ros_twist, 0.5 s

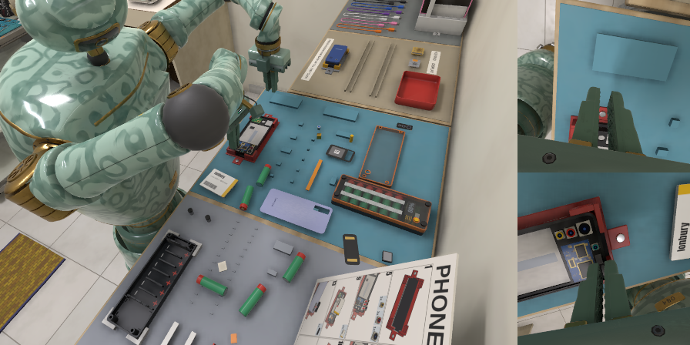R 351 63 41, -6 -12 -99, -28 -95 13, 5. L 426 278 71, 1 1 -100, 94 -35 1, 10. Base. Camera 560 -485 610, -17 61 -77, 98 16 -9

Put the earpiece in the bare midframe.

right_twist: {linear: {x: 0.008, y: -0.001, z: -0.016}, angular: {x: 0.00, y: 0.00, z: 0.00}}
right_gripper: {position: 0.000}
left_twist: {linear: {x: 0.000, y: 0.000, z: 0.000}, angular: {x: 0.00, y: 0.00, z: 0.00}}
left_gripper: {position: 0.010}
cmd_vel: {linear: {x: 0.000, y: 0.000}, angular: {z: 0.000}}
